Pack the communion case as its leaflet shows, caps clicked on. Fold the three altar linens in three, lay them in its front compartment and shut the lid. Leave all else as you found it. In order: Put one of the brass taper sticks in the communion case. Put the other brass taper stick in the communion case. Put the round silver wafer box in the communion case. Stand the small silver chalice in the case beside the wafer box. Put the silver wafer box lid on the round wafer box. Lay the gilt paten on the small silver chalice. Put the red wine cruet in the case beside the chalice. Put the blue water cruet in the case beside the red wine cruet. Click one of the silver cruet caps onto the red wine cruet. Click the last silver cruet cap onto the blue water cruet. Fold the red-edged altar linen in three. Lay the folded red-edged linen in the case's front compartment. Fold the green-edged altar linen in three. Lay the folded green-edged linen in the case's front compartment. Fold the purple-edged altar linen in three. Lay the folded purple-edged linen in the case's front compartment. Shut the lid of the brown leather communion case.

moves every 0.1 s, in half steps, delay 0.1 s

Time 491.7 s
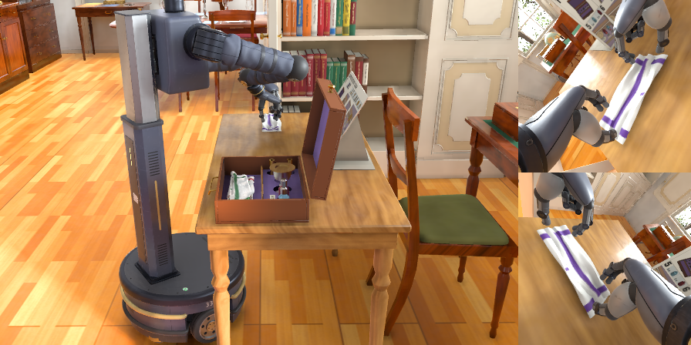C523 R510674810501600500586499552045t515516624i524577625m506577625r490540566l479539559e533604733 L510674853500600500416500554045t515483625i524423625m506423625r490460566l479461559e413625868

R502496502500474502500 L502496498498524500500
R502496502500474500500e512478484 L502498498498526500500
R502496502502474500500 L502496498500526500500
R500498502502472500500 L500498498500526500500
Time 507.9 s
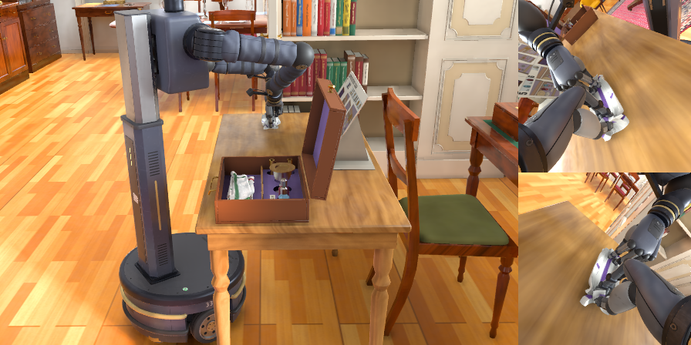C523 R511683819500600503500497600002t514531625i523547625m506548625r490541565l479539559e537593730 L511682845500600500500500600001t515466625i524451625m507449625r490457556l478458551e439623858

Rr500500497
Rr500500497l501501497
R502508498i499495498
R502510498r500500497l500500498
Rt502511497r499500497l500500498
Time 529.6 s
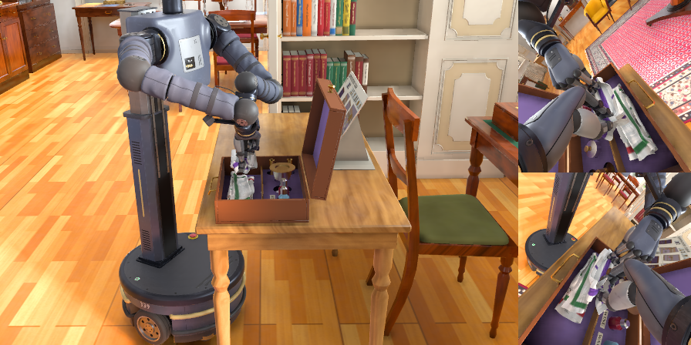C523 R485655625500600503499497600001t516539623i523555625m506555625r490543556l478542551e417580605 L484654651499600500500500600001t515466625i524451625m507449625r490457556l478458551e509630748

R502542494e514514504 L502542494
R502544494e516514504 L500544494
R502544494e516520504 L502544496
R500544496e512524504 L500544498
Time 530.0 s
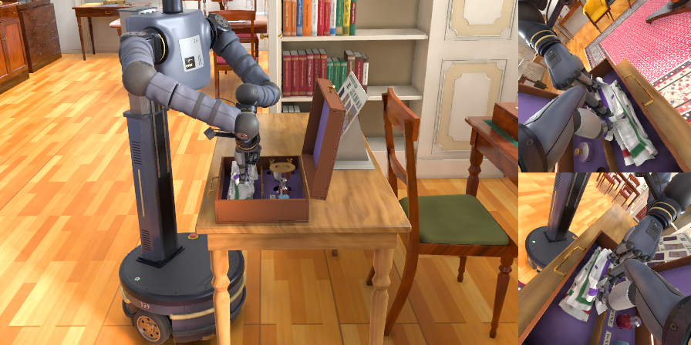C523 R486664624500600504499496600001t516539623i523555625m506554625r490543556l478542551e420584606 L485664650499600500500500600001t515466625i524451625m507449625r490457556l478458551e507633749

R498540500e508518504 L498542500
R494538506e506514504 L494538506
R492534510 L494534510
R492528510 L494528510
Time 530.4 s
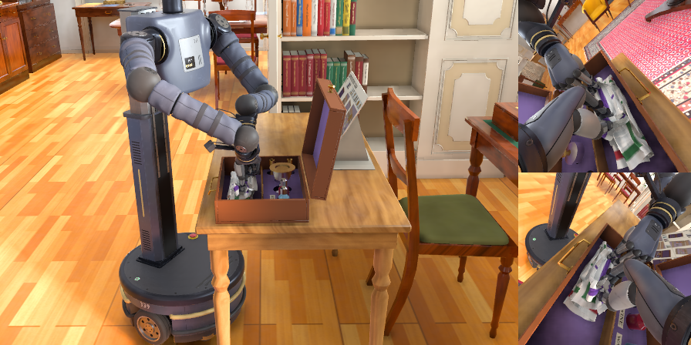C523 R485673624500600503499497600001t516539623i523555625m506554625r490543556l478542551e421588607 L484673651499600500500500600001t515466625i524451625m507449625r490457556l478458551e505636752

R494522508 L494522508
R498514506 L496514506
R498508504 L498508504
Li498506498
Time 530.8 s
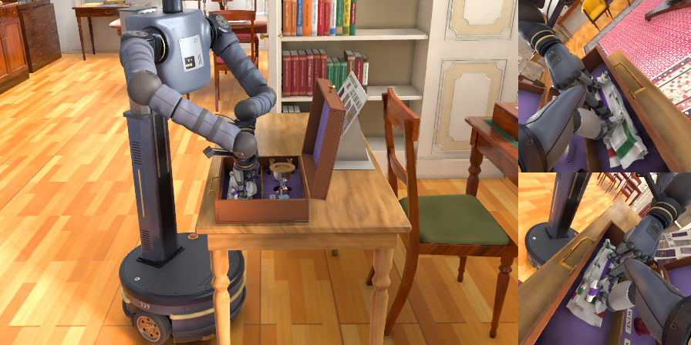C523 R484677626500600503499497600001t516539623i523555625m506555625r490543556l478542551e421590607 L483676652500600500499500600001t515466625i524451625m507449625r490457556l478458551e504637753

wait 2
R500502500 L500502500
R500506500 L500506500
R500508500 L498510500
R500508500 L498510502
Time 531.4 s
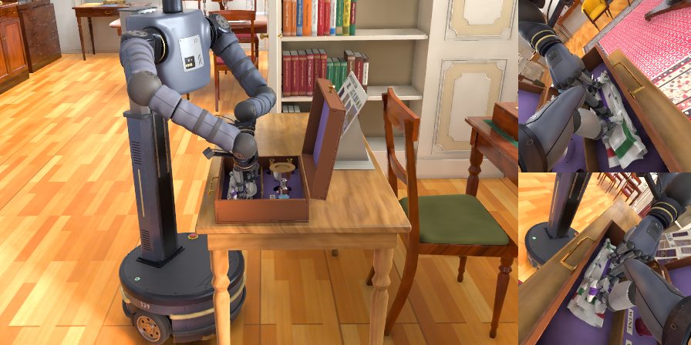C523 R484678626500600503499497600001t516539623i523555625m506554625r490543556l478542551e422590608 L483677652499600500499500600001t515466625i524451625m507449625r490457556l478458551e504638754

R500510500 L500510502
R500510500 L500510500
R500508502 L500508500
hold
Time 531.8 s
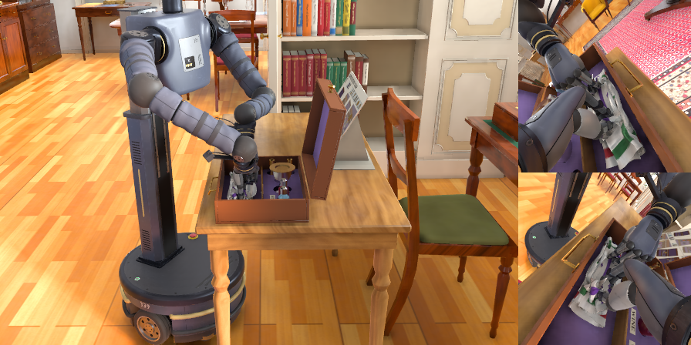C523 R484679626500600503499497600001t516539623i523555625m506554625r490543556l478542551e422592608 L483679652499600500499500600001t515466625i524451625m507449625r490457556l478458551e503638754

hold
hold
hold
R500500496t500505498i500498499m500498499l500499501 L500502502t501488497i499503499m499503498r500500501l500500501
R500500494t500494500i501507500m500508500r500499504l501498503 L500502506t501500499i501489502m500491500r500502503
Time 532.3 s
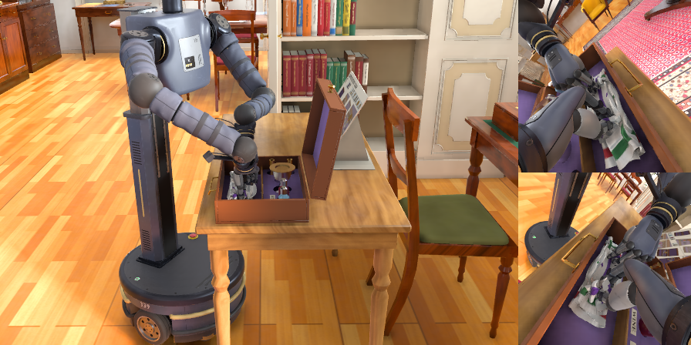C523 R484680626500600503499497600001t516539623i523556625m506554625r490543556l478542551e422592608 L483679652499600500499500600001t515466625i524451625m506449625r490457556l478458551e503638754

R500502494t499482501i501518500m500519501r500496506l501498506 L500502508t500512499i500477501m500482500r500501505l501502505
R502502494t499478501i500519500m500521501r500498505l501498507 L502502506t500518500i501475500m500478500r500502505l501502508
R502500494t500484501i500514500 L502500506t500516500i499478497m500482500
R500498494r500500502 L500500506t500508500i498484496r500500502l500501504
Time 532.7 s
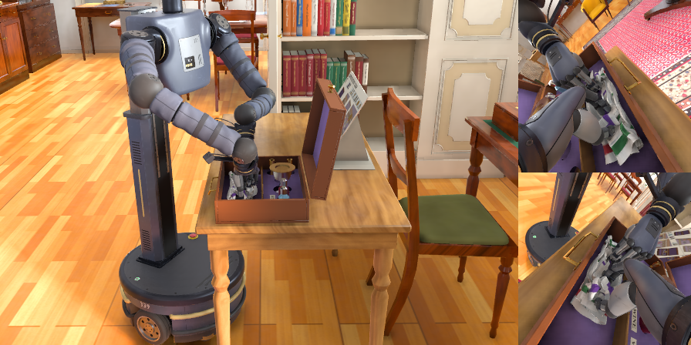C523 R484680624500600503499497600040t515519624i524575625m506575625r490540562l479539558e422592608 L483680654499600500499500600039t515481625i524427626m506427625r490459562l479460558e503639755

R500498494r500500502l500500502 L500500506i498489497r500500502
R500500494r500500502 L500498506i500497499r500500502
R500500496r500500502 L500498508i501503502r500500502
R500500496r500500502 L500500508i501505502r500500502
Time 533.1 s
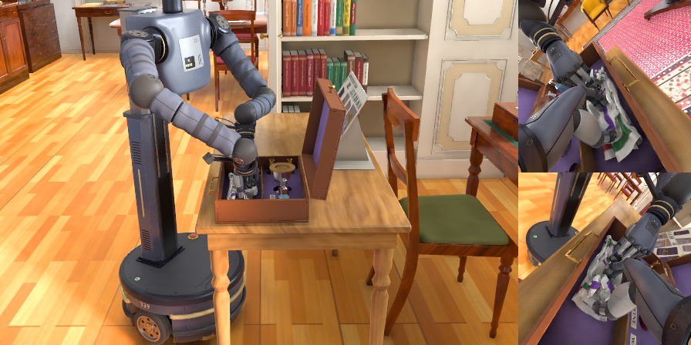C523 R484680623500600503499497600045t515517624i524577625m506577625r490540565l478539560e422592608 L483680655500600500499500600048t515483624i523419624m506423625r490459564l479461560e504639757

R500500494 L500500506t500498500i500500502
R500500494 L498500506t501493499i500501500m500503499l500500499
R500500494 L498500506t501489499i500503500m500505499r500500497l501500497
R500500494 L500500508
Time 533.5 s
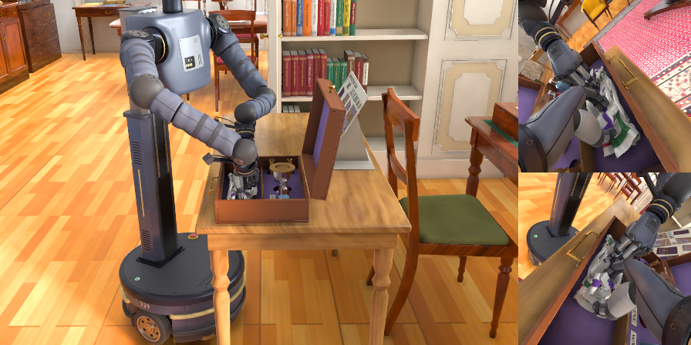C523 R484680622500600503499497600045t515517624i524577625m506577625r490540566l478539560e423592608 L483680657500600500499500600039t516477624i524422625m506426624r490459565l479461558e504639758

R500500494 L500500508t500496500r500500497l501499497
R500500496 L500500506i500502500m500502500r500500497l500500497
L500500504t499501500l500499498
R500498498 Lm500501501r500499499
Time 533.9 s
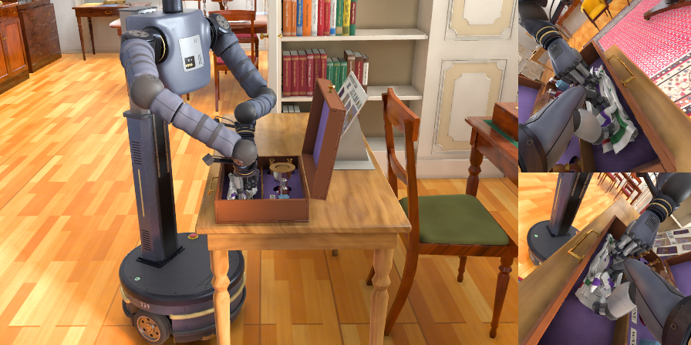C523 R484680621500600503499497600045t515517624i524577625m506577625r490540566l478539560e423593608 L483680658500600500499500600032t516473624i524425625m506428624r490460561l479461555e504640759

Lt500502500l500499501
Lr500500502l500500502
hold
Lr500500502l500501502
R500500500498500500500t500504500i500496500m500496500 Lt500499500m500501500
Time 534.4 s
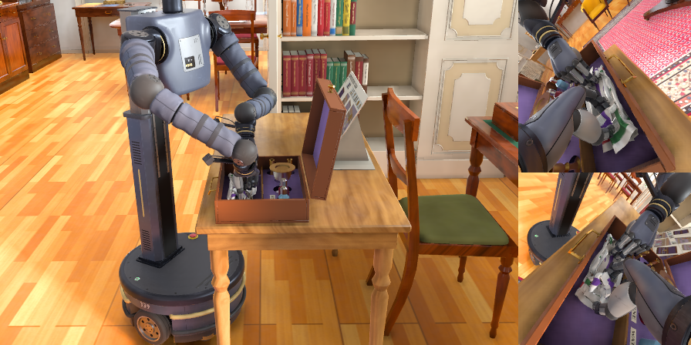C523 R484680621500600503499497600045t515517624i524577625m506577625r490540566l478539560e423592608 L483680658499600500499500600034t515475624i524425625m506428625r490459563l479460557e504640759

R500498500490500500500t500505500i500495500m500495500 L500498500508500500500t500495499i500503500m500503499
R500496500480500500500t500505500i500495500m500495500 L500498502518500500500t500491499i500505500m500505499r499500497l501499498
R500494498476500500500t500504500i500495500m500495500 L500498504520500500500
R500496496476500498500t500504500i500495500m500495500 L500500506520500500500t500494499i500504499m500505499l501499498
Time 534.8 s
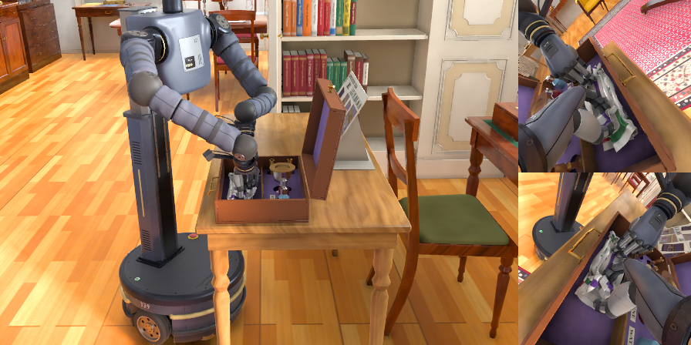C523 R484679620500600491499509600035t515522625i524572625m507572626r490540566l478539560e422589607 L483679659500600510499490600023t515468623i524428625m507431625r490459561l479460556e505637755

R498498492t500503499i499498500m500497499l501500499 L500502508t500495499i500504499m500505499r500499497l500500498
R500500488494500500500t500502500i500497500m500497499 L500504510i500505499m500505499l500500498
R500502486t500503499m500498499 L500504512r500499497l500500498
R502504486500500500500t499500500m500499500 L500502512t499508502i500503500m500500501r500501507l500501506
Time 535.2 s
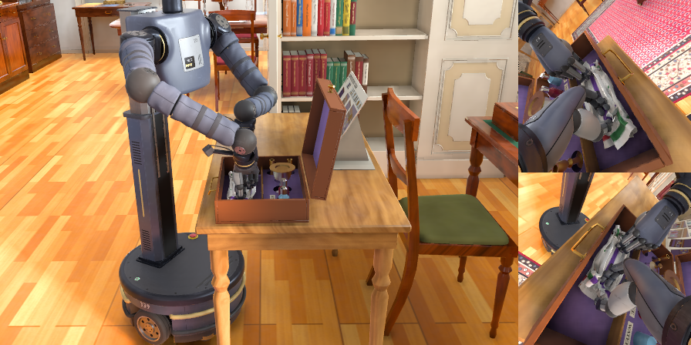C523 R484679618501599484499516599030t515526624i524572626m507569625r490540566l479539559e421588607 L483679660500599515499485599016t516463622i524430625m507435624r490458558l478460553e505637754

R500504486t500503500i499495499m500498500r500500499 L500502514502500500500t500506502i500499501
R500502484t500498500i499496499m500501500r499500500 L500502512t500500501i500501500m499502499r500501505l501500504
R500502482t500503500i499493499m500499500 L500502512t500503501i500501500m499501500r500500502l501500501
R500502482t500498501m500500501 L500504514t500498500i500505500m499504499
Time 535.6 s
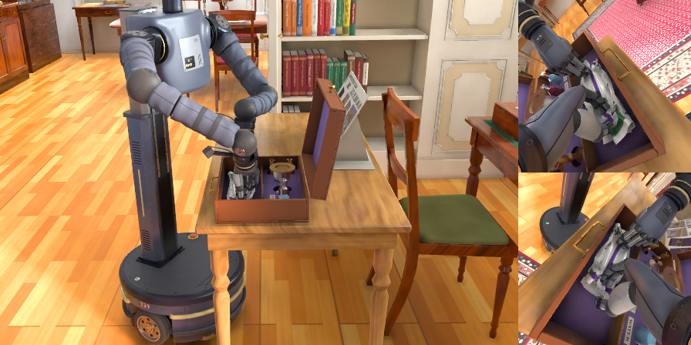C523 R484679615501599485499515599029t515526624i524573626m507569625r490540566l479539559e421588607 L483679662500599515499485599022t515467624i524428625m506433625r490460565l479461559e505637756

R500500486i500493499 L500504512t500494498i499506499m500506498r500500498l500500498
R500502484t500498500i499491498r501500500 L500504514t501491497i499508498m500508497r500500497
R498502482i499488498 L500504516t501494498r500500497l501500497
R500500484i499489498 L500502512t499509502i500506500m500498501r500500502l500500502
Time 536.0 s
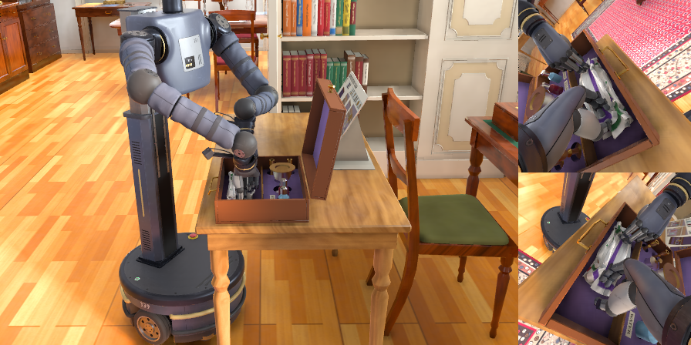C523 R484679612501599484499516599027t515525624i524567625m507568626r490540566l479539559e421589607 L483679665500599515499485599010t516461622i523434624m506439623r490460563l479461557e506638758

R500500500m500500499 L500500500t499511503i501502501r500500502l500500502
Li501500501r500500502
Ri500501500 Lr500500502l500500501
Ri500504501
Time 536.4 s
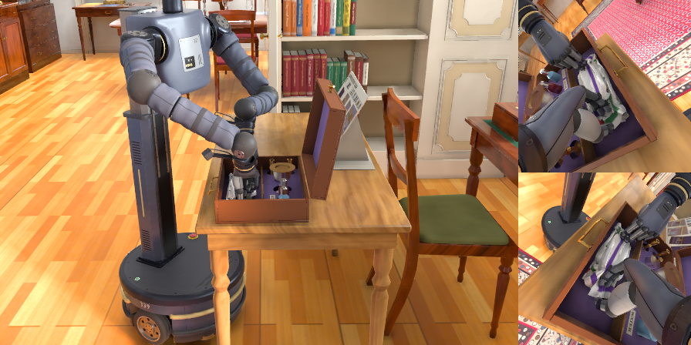C523 R484679612501599484499516599025t515525624i523563624m507568625r491540566l479539559e421589607 L483679665500599516499484599021t515471624i524435625m506435625r490460565l478461559e506638758

Ri500505501 Lr500500501
hold
hold
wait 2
Rt500505500i500496500m500496500 L500498498t500498500
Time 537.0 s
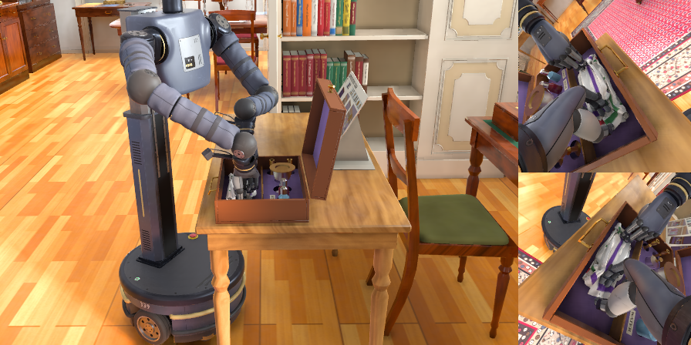C523 R484679612501599484499516599027t515525624i523568625m507568625r491540566l479539559e421589607 L483679665500599516499484599022t515472625i524435625m506435625r490460566l478461559e506638758

R500496502498500500500 L500496498502500500500t501494499i499502500m500502500r500500499l501500499
R500494504496500500500t500505500i500496500m500496500 L500492498504500500500t500497500i500503500r499500500l501500500
R498492504494500500500i500499500m500499500 L500488496506500500500t500497499i500502500m500501500r500500499
R498490506492500500500t500506498i500497499m500498499r499500498l500500499 L500486496508500500500t500501500i500501500m500501500r500500501
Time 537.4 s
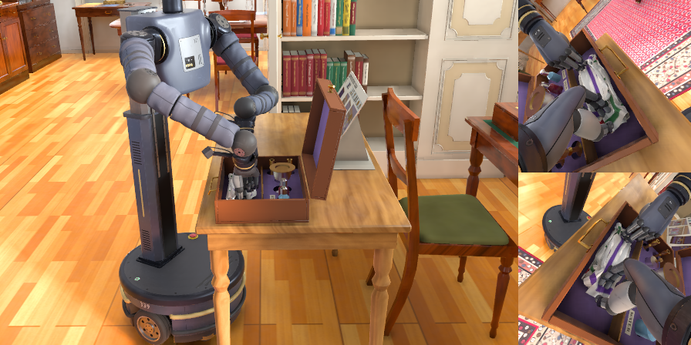C523 R484678612501598482499518598018t515531624i523563625m507564625r491540566l479539559e421588607 L483678665500598518499482598016t515468624i524437625m506437625r490460566l479461559e506637756

R498490508490500500500t500501500i500499500m500499500r499500500l500500501 L498484498510500500500
R498492508488500500500t500504499i500498500m500498500r500500499l500500499 L498490502512500500500
R498496508488500498500t501506498i500497499m499496499r500500497l500500498 L498496508512500500500
R496498506490500500500t500499500i500501500m499500500r500500501l500500501 L498500516510500500500
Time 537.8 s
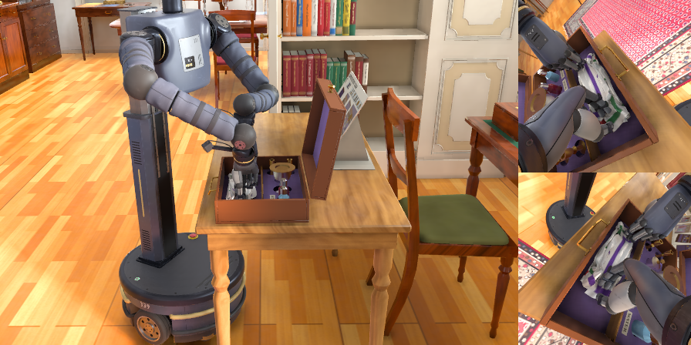C523 R483676614501596473499527596010t516536623i523561625m506561624r490540564l479539558e419585606 L483676665500596527499473596016t515468624i524437625m506438625r490460566l479461559e506634752

R496498506490500500500t499496502i500502501m500501501 L496500522510500500500
R496500506490500500500r500500502l500500502 L496502520510500500500
R498500504492500500500 L498502512508500500500
R500502500496500500500t500499500 L500504506506500500500
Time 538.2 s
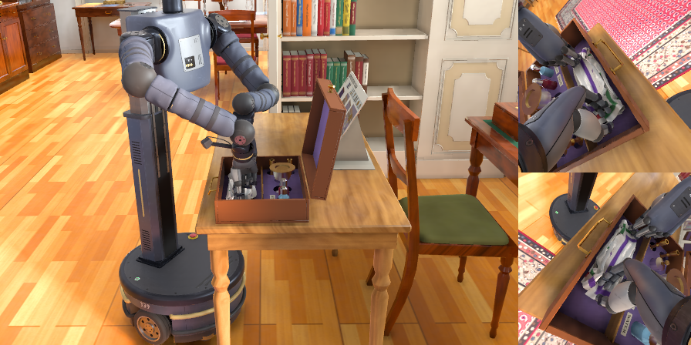C523 R483676614501594467499533594015t515532625i523563626m506562625r490540566l478539560e419583606 L482676669500594533499467594016t515468624i524437625m506438625r490460566l479461559e506634752

R500504500 L500506502
R498506500 L500508500
R500506502 L500508500
L500506500
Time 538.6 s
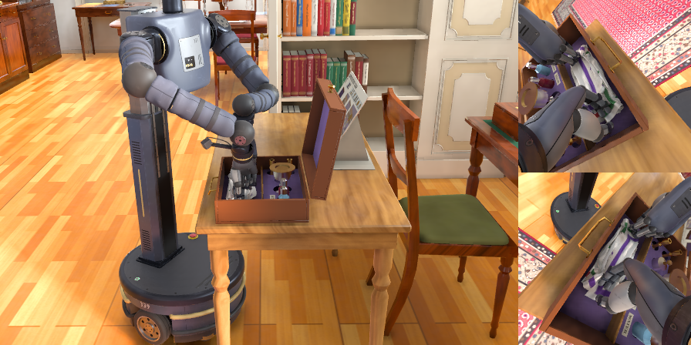C523 R482677614501594466499534594016t515531625i523563626m506562625r490540566l478539560e419584606 L482677670500594534499466594016t515468624i524437625m506438625r490460566l479461559e506634752

R500502500 L500504500
hold
hold
hold
R500502500 L500504500
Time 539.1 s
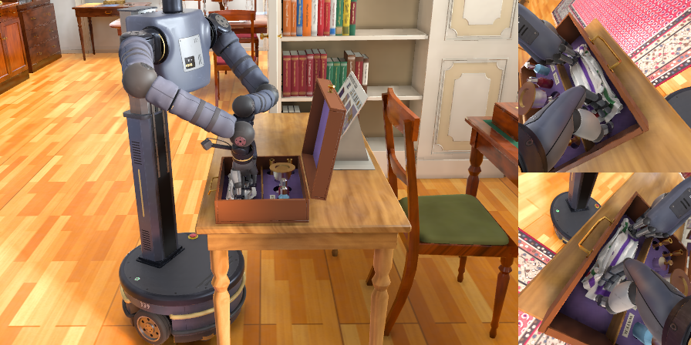C523 R483678614501594466499534594016t515531625i523563626m506562625r490540566l478539560e419584606 L482678670500594534499466594016t515468624i524437625m506438625r490460566l479461559e506635752

R500506500 L500506500
R500508502 L500508502
R500506500 L500506502
hold
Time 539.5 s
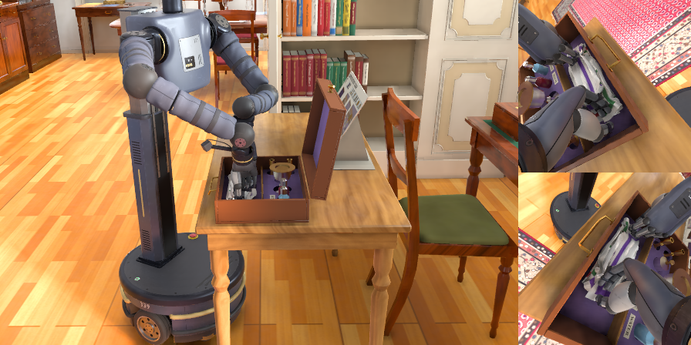C523 R483679614501594466499534594016t515531625i523562625m506562625r490540566l478539560e419585606 L482679670500594534499466594016t515468624i524438625m506438625r490460566l479461559e506635752

R500502498i501500500
R500502494
R500502490
R500502488
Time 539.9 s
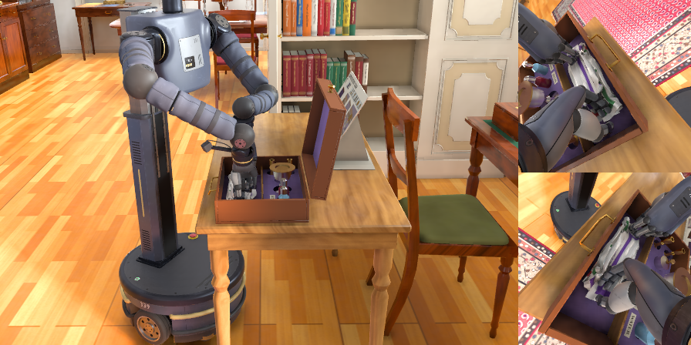C523 R483679613501594466499534594015t515531624i524562625m506562625r490540566l478539560e419585606 L482679670500594534499466594016t515468624i524438625m506438625r490460566l479461559e506635752

R500500486
R500500482i500501500
R500502480
R500502482e502498500
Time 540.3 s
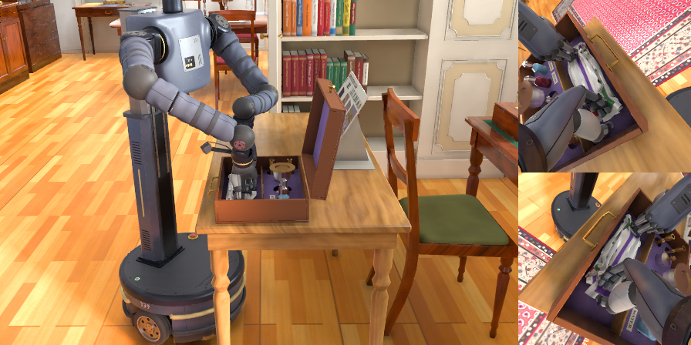C523 R483679609501594466499534594016t515531624i524562625m506562625r490540566l478539560e419586606 L482679670500594534499466594016t515468624i524438625m506438625r490460566l479461559e506635752

R500500486e504496500
R502500488e504496502
R500500490e502502500
R500500494e500502500
